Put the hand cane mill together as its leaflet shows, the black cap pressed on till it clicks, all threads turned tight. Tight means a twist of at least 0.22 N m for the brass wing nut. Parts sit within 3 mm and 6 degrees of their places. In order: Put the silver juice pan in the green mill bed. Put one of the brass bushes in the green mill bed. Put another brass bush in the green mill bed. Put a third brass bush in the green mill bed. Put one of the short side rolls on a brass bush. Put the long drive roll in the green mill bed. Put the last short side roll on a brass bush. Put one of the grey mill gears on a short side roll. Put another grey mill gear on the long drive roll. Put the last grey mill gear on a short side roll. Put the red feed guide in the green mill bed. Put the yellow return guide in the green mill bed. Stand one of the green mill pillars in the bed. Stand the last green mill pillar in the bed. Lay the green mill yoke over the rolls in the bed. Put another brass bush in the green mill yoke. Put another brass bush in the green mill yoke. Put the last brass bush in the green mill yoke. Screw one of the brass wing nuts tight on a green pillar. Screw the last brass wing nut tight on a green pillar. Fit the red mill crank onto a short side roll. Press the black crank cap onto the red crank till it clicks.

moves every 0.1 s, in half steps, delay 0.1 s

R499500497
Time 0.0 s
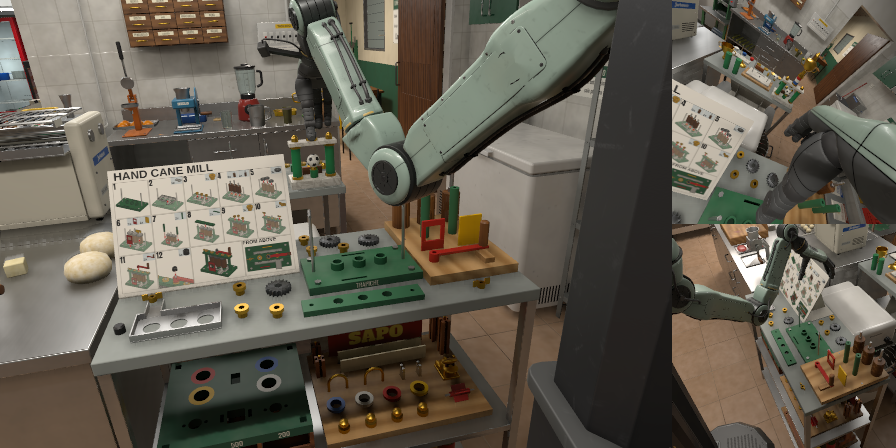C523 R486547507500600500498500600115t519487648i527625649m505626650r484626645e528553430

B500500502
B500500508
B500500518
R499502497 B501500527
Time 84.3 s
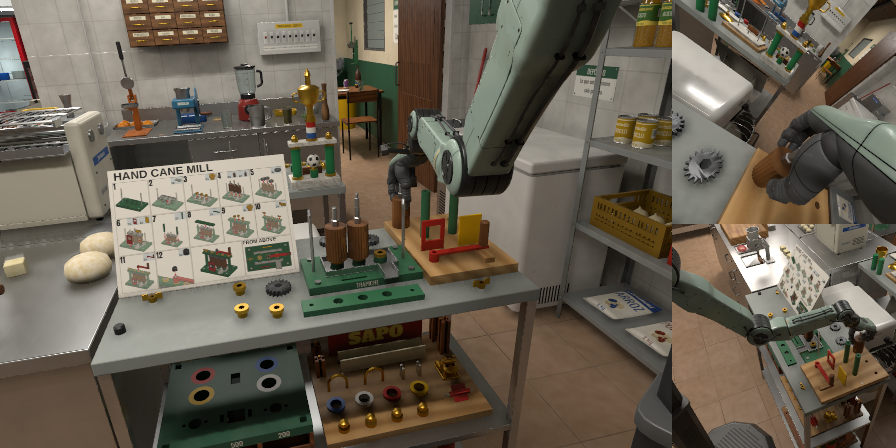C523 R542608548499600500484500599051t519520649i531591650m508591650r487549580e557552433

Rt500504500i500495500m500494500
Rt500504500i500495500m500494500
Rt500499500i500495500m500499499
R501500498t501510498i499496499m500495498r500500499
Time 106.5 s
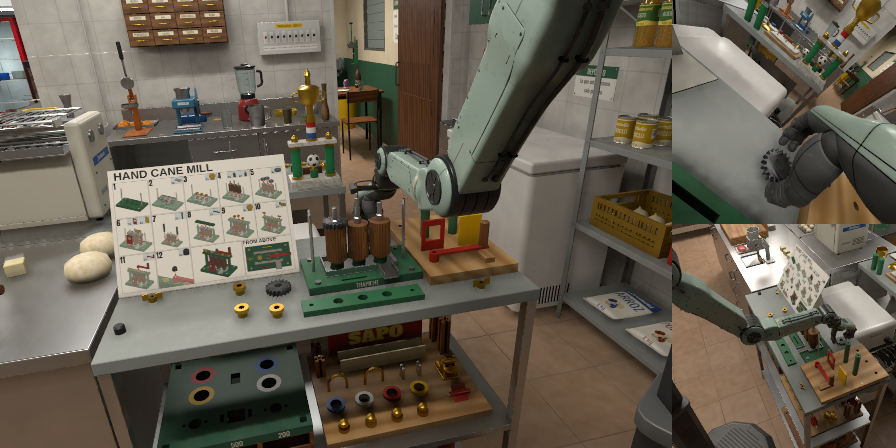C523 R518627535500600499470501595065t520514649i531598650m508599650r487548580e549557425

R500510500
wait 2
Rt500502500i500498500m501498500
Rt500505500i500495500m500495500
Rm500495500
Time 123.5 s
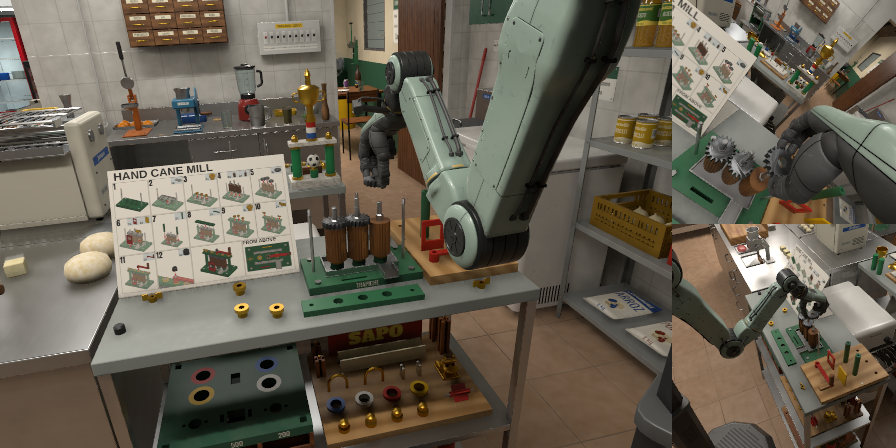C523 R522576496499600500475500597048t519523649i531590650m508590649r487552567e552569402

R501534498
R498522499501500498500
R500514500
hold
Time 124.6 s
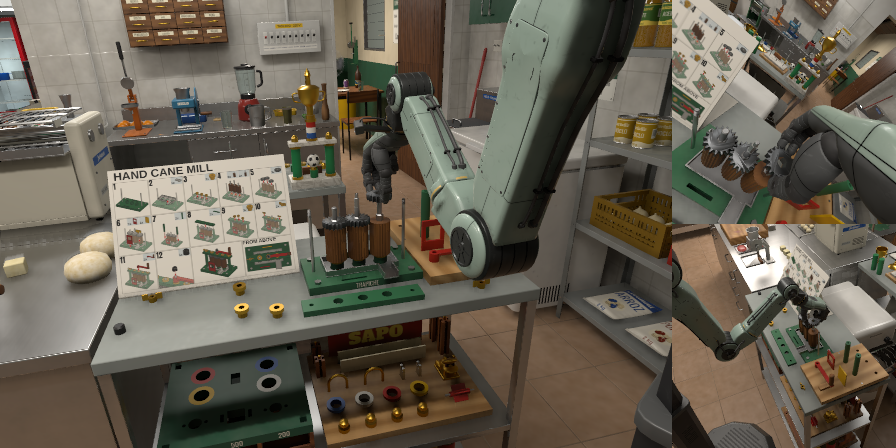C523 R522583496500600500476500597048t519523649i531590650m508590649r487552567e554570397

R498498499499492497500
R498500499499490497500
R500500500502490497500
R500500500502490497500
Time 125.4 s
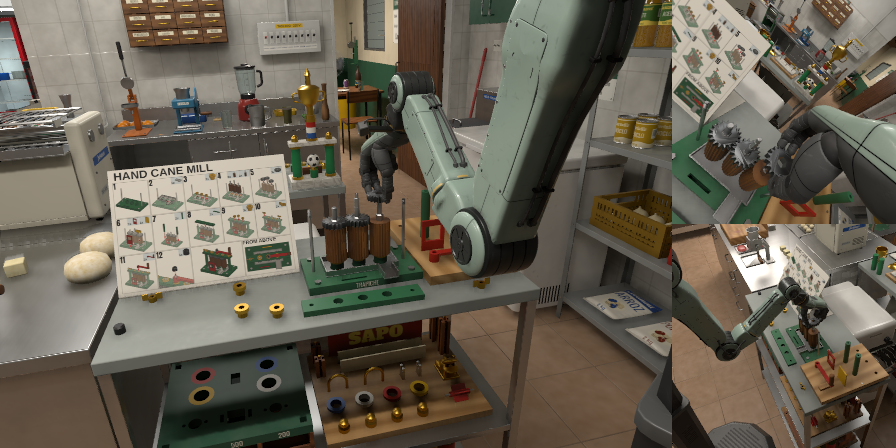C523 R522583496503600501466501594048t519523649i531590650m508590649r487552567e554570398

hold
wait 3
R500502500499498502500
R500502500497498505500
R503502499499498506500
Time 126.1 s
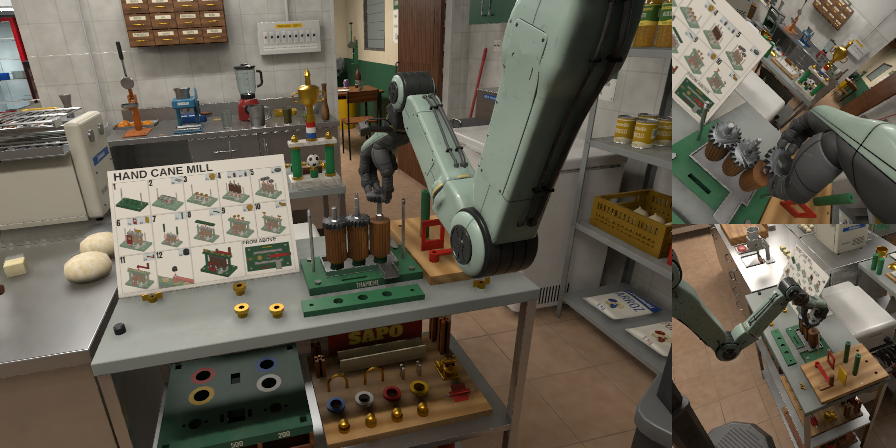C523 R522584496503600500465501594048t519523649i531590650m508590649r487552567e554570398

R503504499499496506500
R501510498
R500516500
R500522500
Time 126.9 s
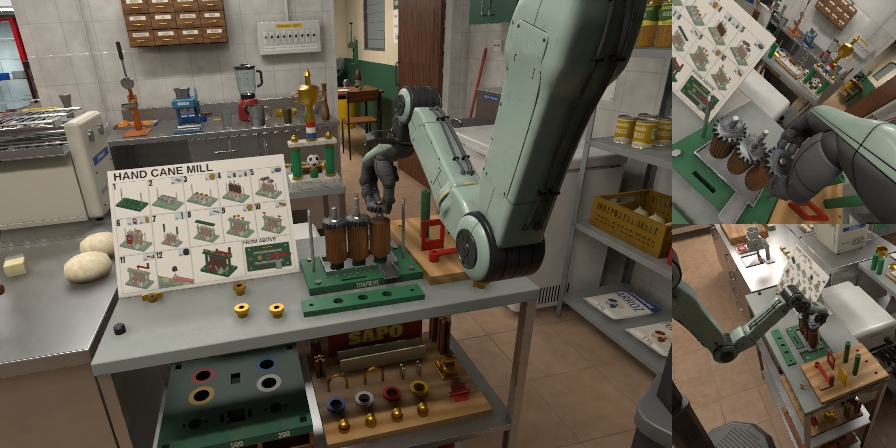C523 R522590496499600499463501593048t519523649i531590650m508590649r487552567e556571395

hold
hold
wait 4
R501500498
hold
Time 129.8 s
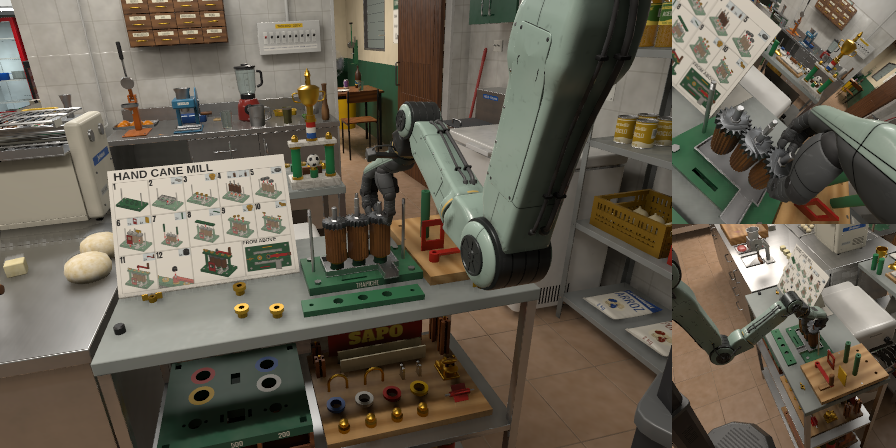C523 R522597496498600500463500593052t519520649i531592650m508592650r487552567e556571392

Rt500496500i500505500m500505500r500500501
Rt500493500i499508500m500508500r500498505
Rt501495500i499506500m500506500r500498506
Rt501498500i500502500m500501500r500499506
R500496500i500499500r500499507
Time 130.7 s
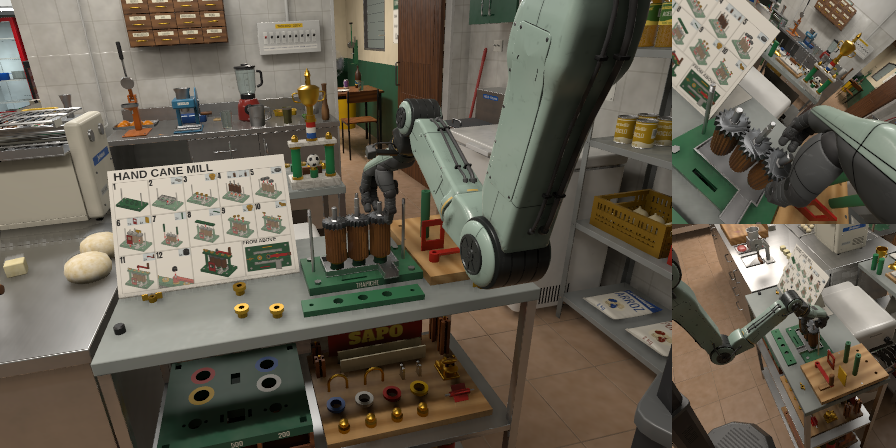C523 R522595496498600500463500593063t520515648i531598650m508597650r487549579e556571393

hold
hold
hold
Rt500499500i500501500m500499500
Rt500494501i498508501m500488497
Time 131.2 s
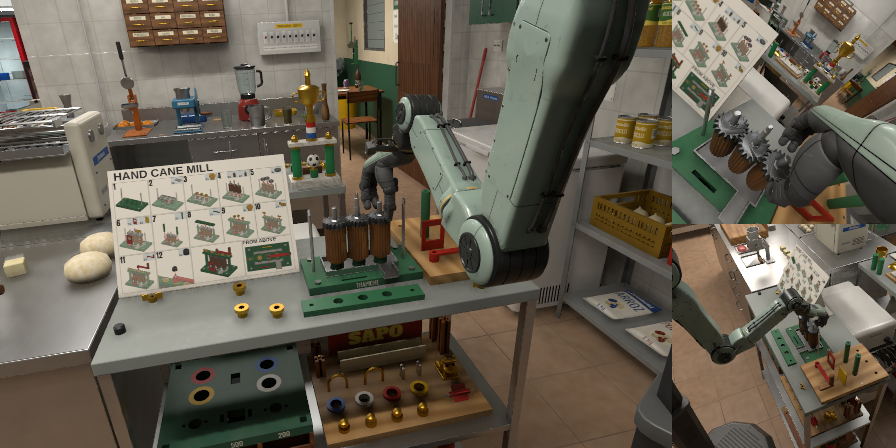C523 R522593496498600500463500593063t520515648i531598650m508597650r487548580e556571393

Rt500484501i494517501m499465476
Rt500478500i491523499m500458453
Rt500482499i493519497m500472452
Rt500487498i494510497m501488468
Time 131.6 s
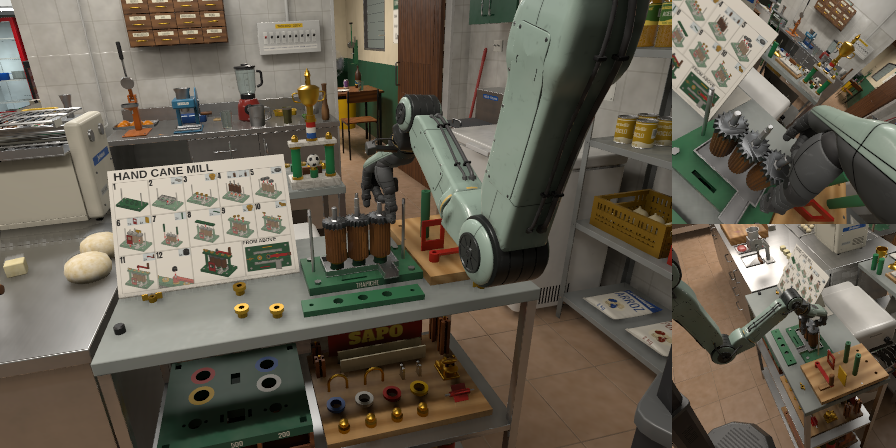C523 R522593496498600500463500593072t520496649i524619651m507557615r487548580e556571393

Rm501498484
hold
Rm500500495
Rm500500498
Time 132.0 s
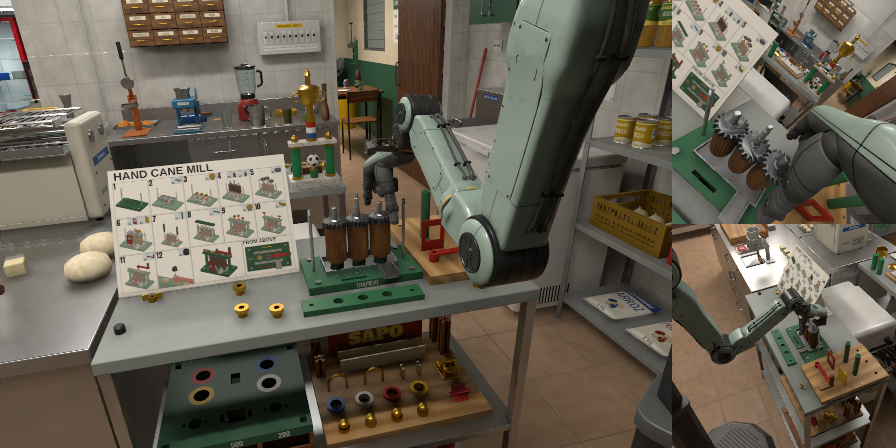C523 R522593496498600500463500593080t520487648i520622649m508553591r487548580e556571393

hold
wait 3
R503496499501496498500t500506501i500498500
R508492502503492499500t500509501i500495500
R514492504506484501500t500512501i500492500
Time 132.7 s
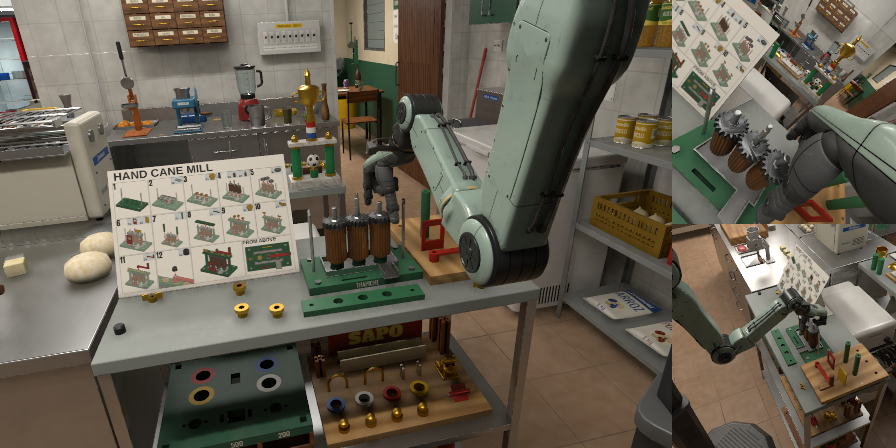C523 R523593496499600500461499592076t520490648i520618650m508553590r487548580e556571393

R520494505508476502500t500511500i500494499
R526496508509472501500t500511500
R527496509512470500500t500511500i500495499
R528496507512468500500t500505500i500493500
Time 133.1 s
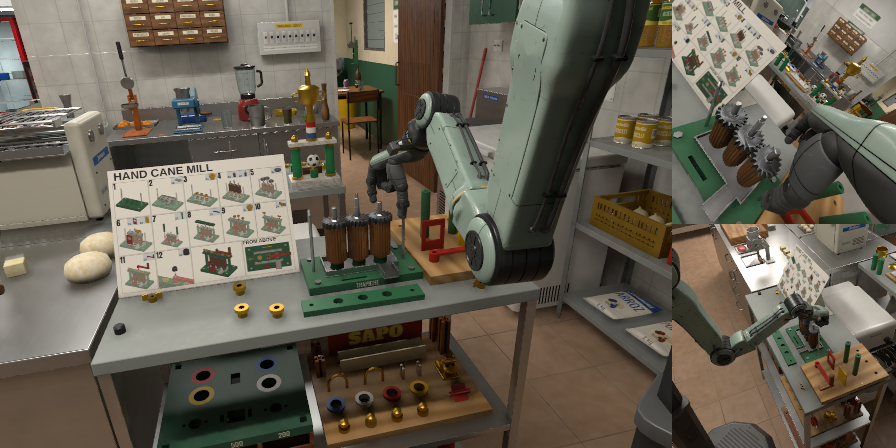C523 R528592498498600507445493583057t520504649i520610650m508553590r487548580e558571394

R528496507512466500500t500504500i500495500
R529494510513466498500t500504500i500495500
R530496508511468497500t500499500i500501500
R530496508511468497500t500506500i500493500m500500499r500500499
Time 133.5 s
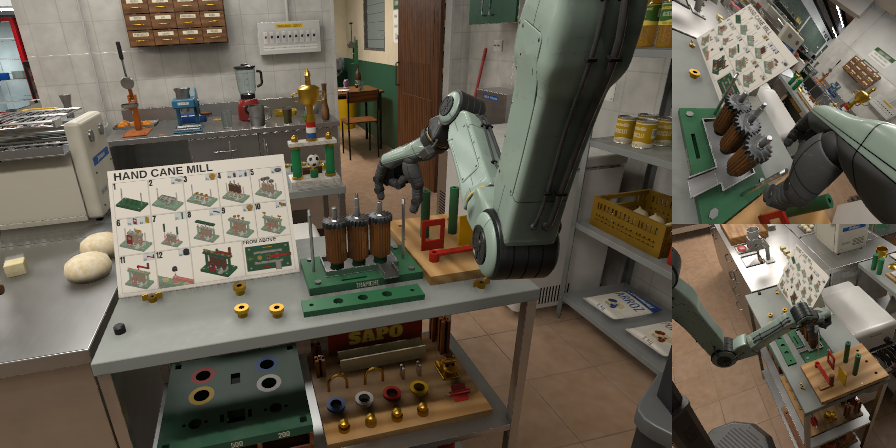C523 R534590500496599516425487565048t520511649i520603650m508553590r487548580e561571396

R527496509512468495500t499500500i500499500m500500499r500501500
R528496507510468494500t500503500i500497500
R528496507510468494500t500499500m500500501r500500501
R529496510513468494500m500500501
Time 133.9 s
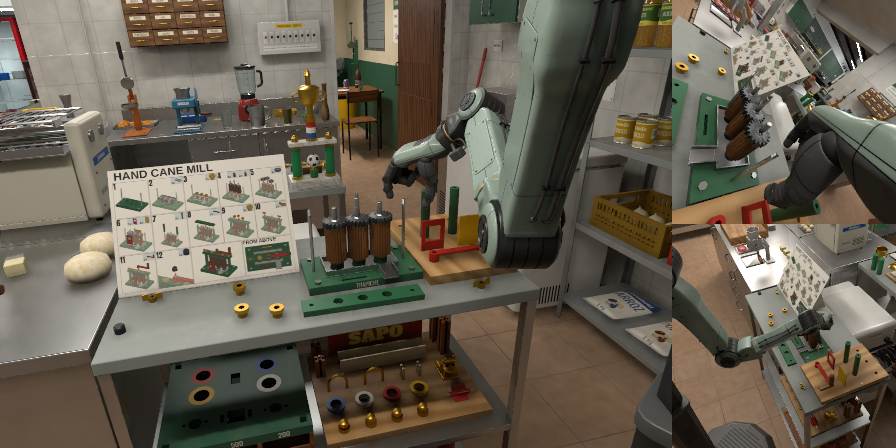C523 R540589502494597523411485543045t520512649i520601650m508553589r487549579e564569400

R527498509513468494500
R528496507512468491500
R530496508512470491500
R529496510512470491500
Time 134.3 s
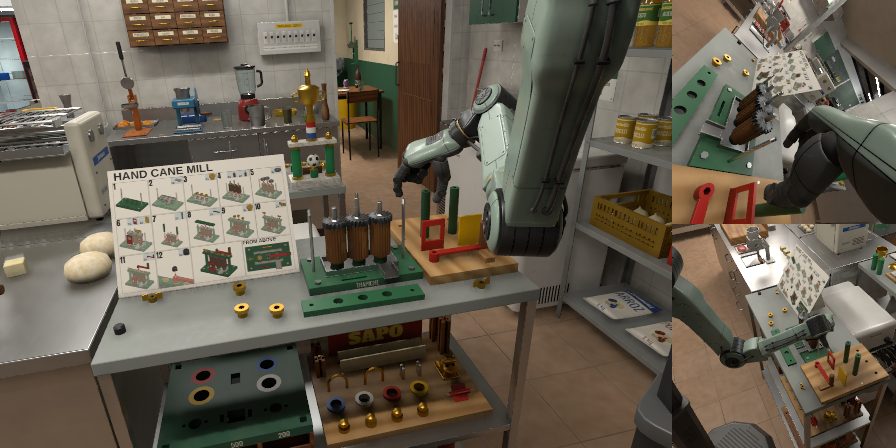C523 R547589505493595532402487517045t520512649i520600650m508553590r487548580e567567406

R527496509512468491500
R527496509513470489500
R528500507511472488500
R527518506510474490500
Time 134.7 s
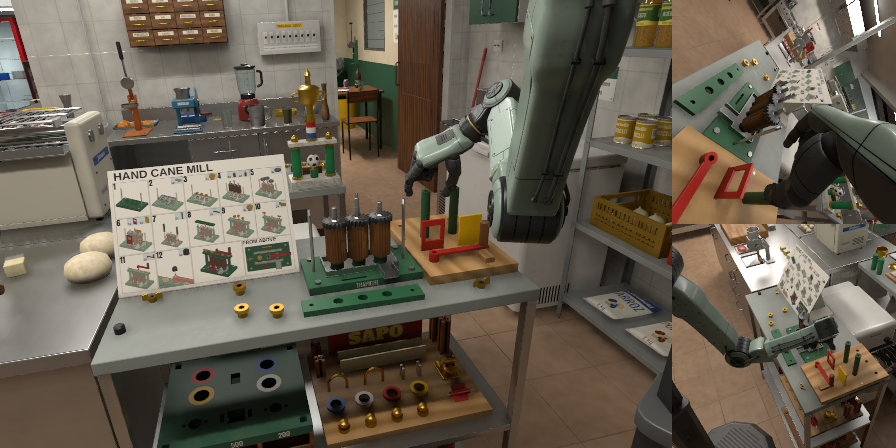C523 R553588507492591539400494493045t520512649i520600650m508553590r487548580e570565412

R520540505509478492500
R511550504506488494500
R503550502
R498538499
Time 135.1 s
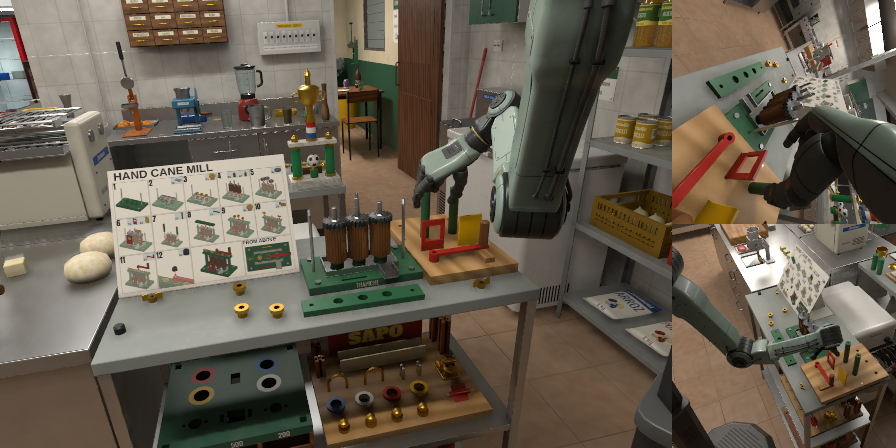C523 R557597508491590543402500479045t520512649i520600650m508553590r487548580e572564414

R498520499500500500500
R499508497
hold
hold
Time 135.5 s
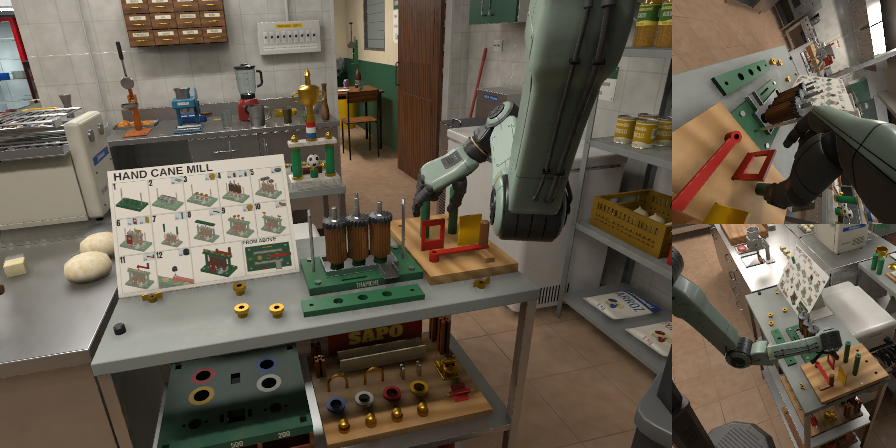C523 R557601508491590543402500479045t520512649i520600650m508553590r487548580e571564412

R500500500
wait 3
R500508500
R499518502
R499528502498500499500
R500530500
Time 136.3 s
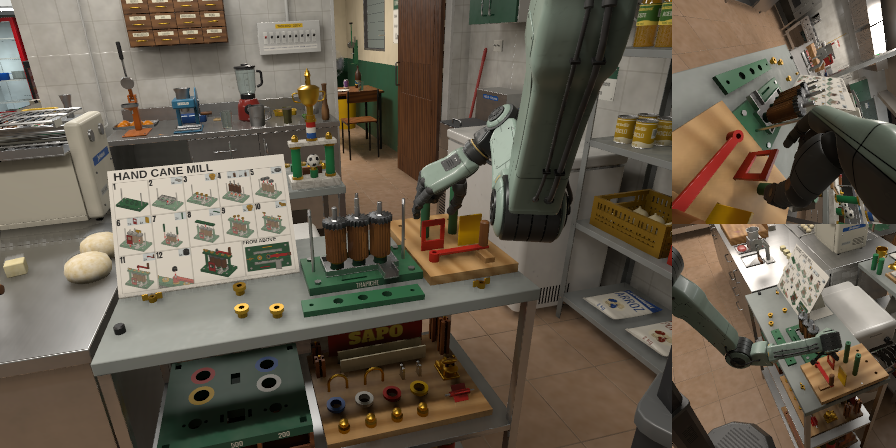C523 R557603508491590543402500479045t520512649i520600650m508553590r487548580e571564412

R500524500
R500518500
R501510498
hold
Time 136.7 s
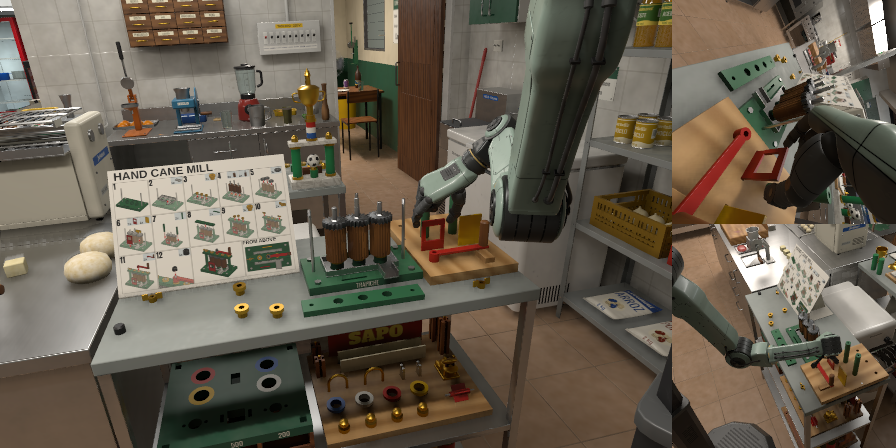C523 R557608508491590543402500479045t520512649i520600650m508553590r487548580e571564412

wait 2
Rt500502500i500499500
Rt500505500i500496500
hold
Rt500505500i500495500
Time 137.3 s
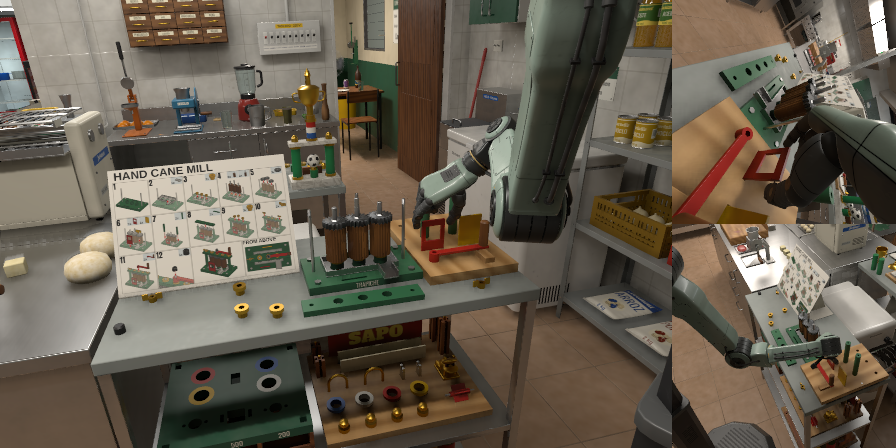C523 R557609508491590543402500479043t520513649i520599650m508553590r487548580e571564412

Rt500504500i500495500
Rt500504500i500495500
Rt500499500i500500499
Rt500506499i500494499m500500499r500500499
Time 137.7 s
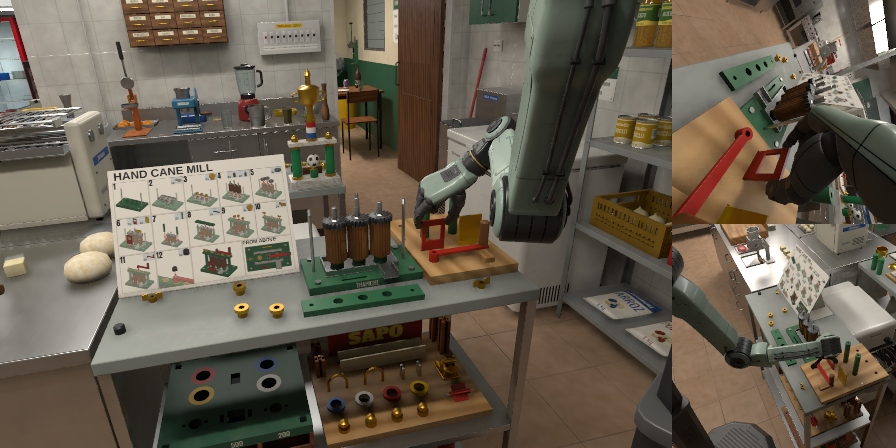C523 R557609508491590543402500479036t520518649i520594650m508553590r487548580e571564412

Rt500513498i501487498m500499496r500500496
Rt501519497i502482498
Rt501517498m500500496r500500496
Rt501518497i502481497m500500496r500500497
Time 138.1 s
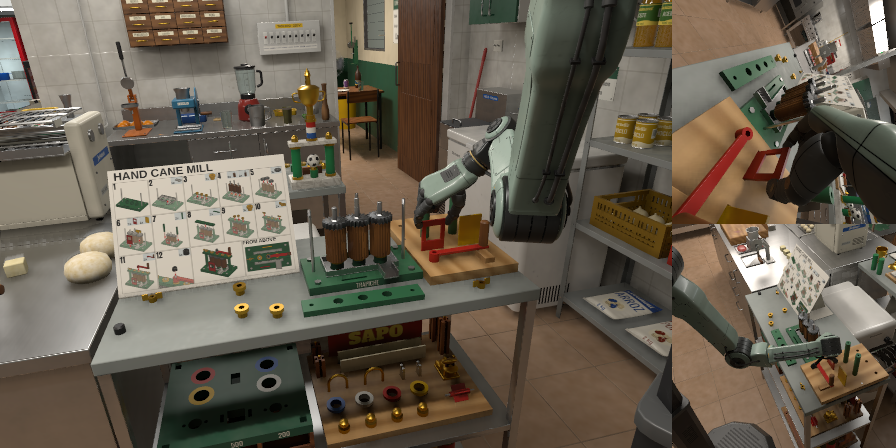C523 R557609508491590543402500479034t520519648i520593650m508552586r487548576e571564412

R500496500m500500496r500500497
R500484500i502482497m500500496r500500497
R498468499m500500496r500501497
R499448495
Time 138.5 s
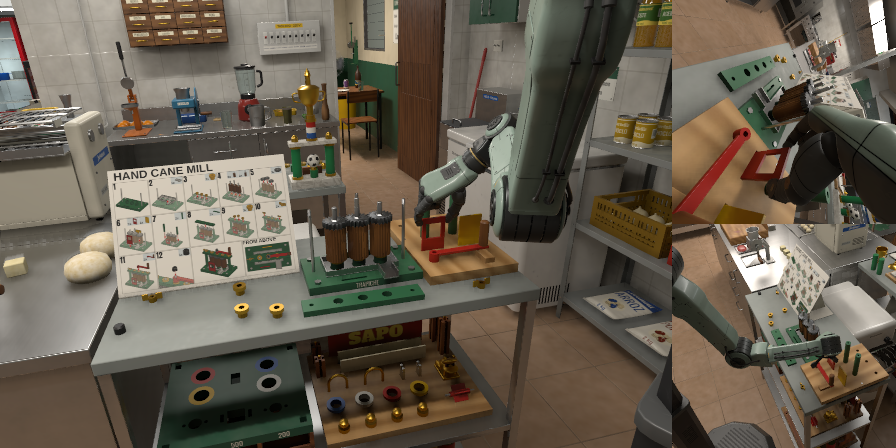C523 R557606508491590543402500479034t520519648i519593650m508552581r487548573e571564412

R495432485m500500496r500501497
R488442456
R475462428m500501498r500501497
R455482419
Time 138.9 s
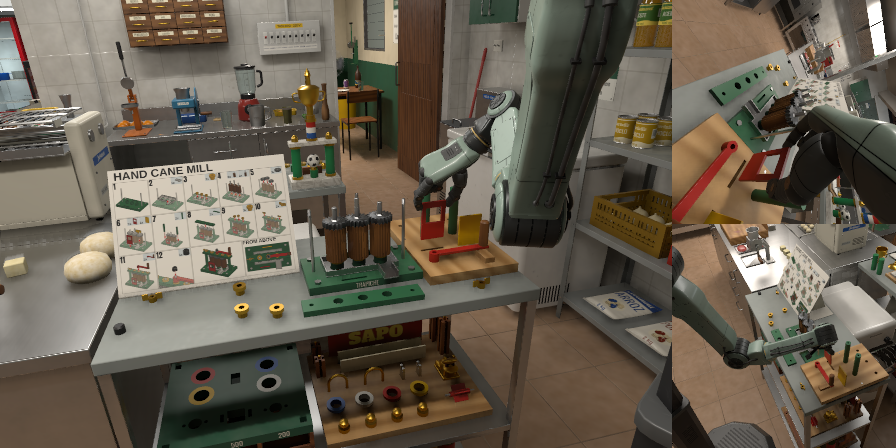C523 R555594502491590543402500480034t520519648i520593650m508552577r487550570e571565410

R433498424m500502499r500501498
R418504439
R410504453
R405506464
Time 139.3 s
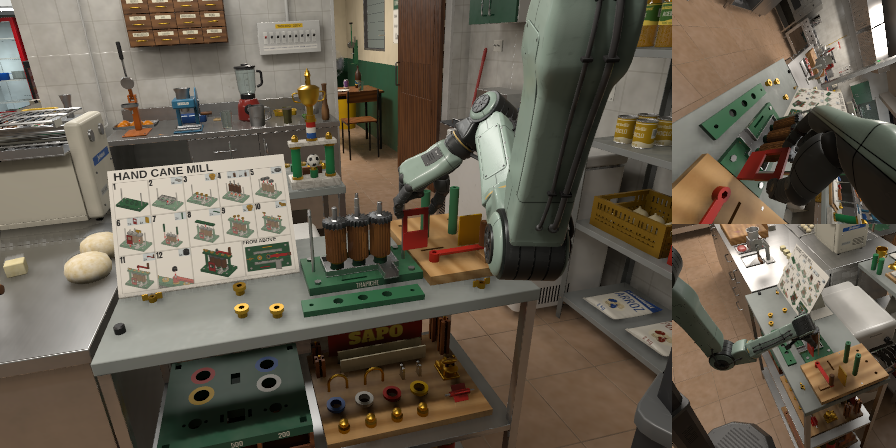C523 R539593486492590543402501480035t520519648i520593650m508554576r487551567e565571395

R402506469
R403506472
R406510476
R417520480
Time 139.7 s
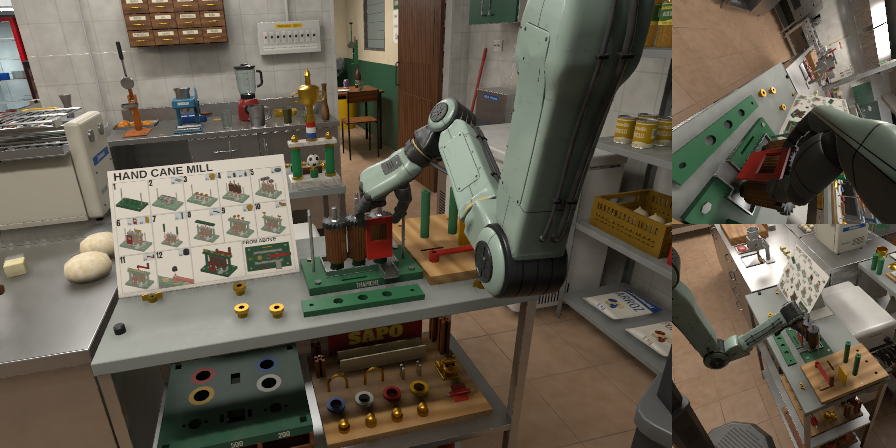C523 R518594479492590543402501480035t520519648i520593650m508554576r487551567e560572387

R436528484
R464532491
R488530497
R499522502
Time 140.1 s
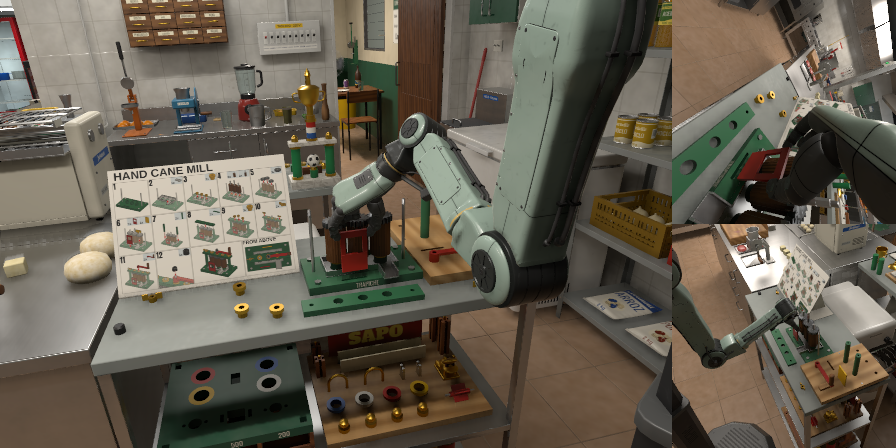C523 R506600476492590543402501480035t520519648i520593650m508554576r487551567e558573384

R502514501
hold
R500502500
hold
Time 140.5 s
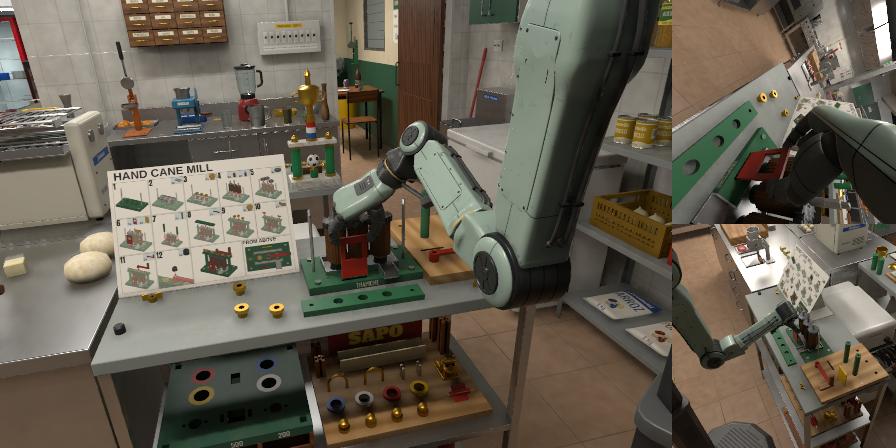C523 R506603477491590543402500479035t520519648i520593650m508554576r487551567e558573383

hold
hold
hold
hold
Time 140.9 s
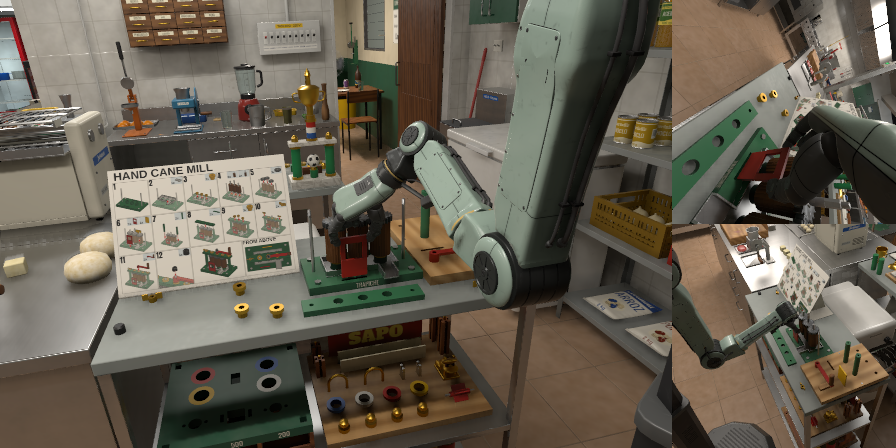C523 R506603477491590543402500479035t520519648i520593650m508554576r487551567e558573383

R500500500
R499504502497500501500
R500508504
R501508503
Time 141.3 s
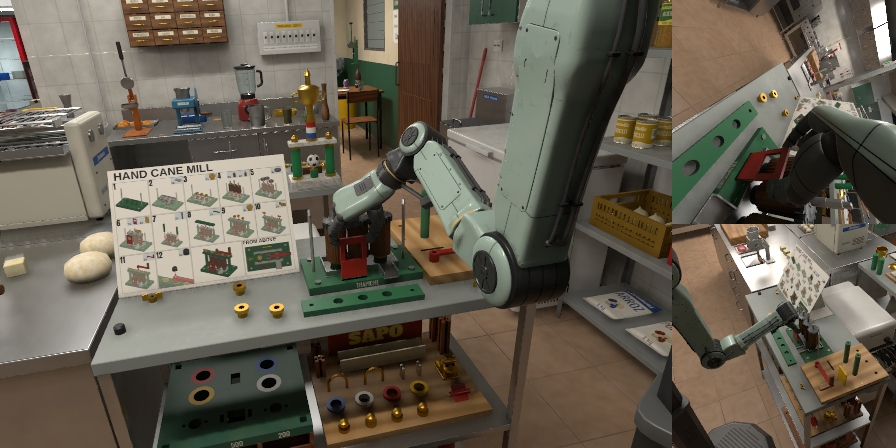C523 R506604477491590542402500479035t520519648i520593650m508554576r487551567e558573383

R500508500
R498508499
R498508499
R501510498
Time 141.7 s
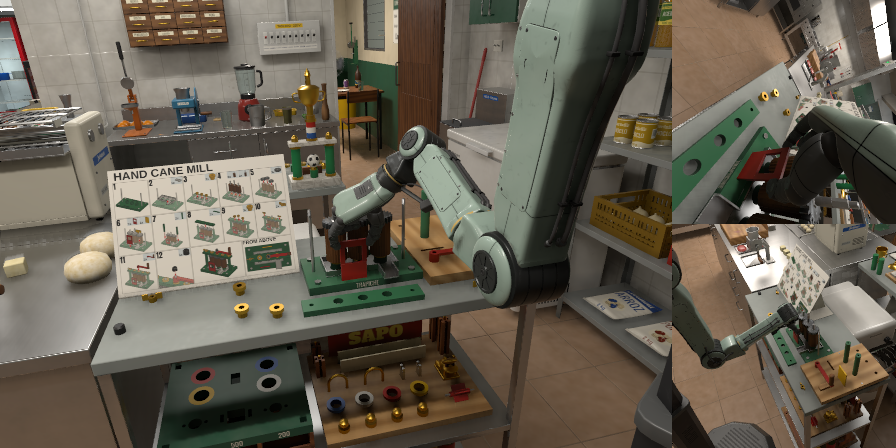C523 R506606477491590542402500479035t520519648i520593650m508554576r487551567e558573383

R501510498
R500508500
R500508500
R500508500
